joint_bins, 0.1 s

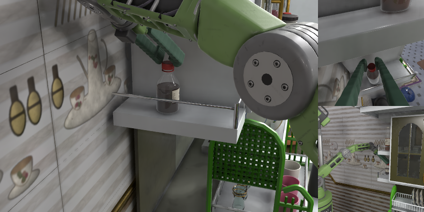R joints -64 46 40 -52 79 77, 636 596 150, 79 -13 -59, -16 -99 0, 30. Torso joints 221. Camera -291 288 432, 87 31 -39, 33 -94 -1

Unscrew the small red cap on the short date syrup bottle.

128 127 131 126 127 130 37 128
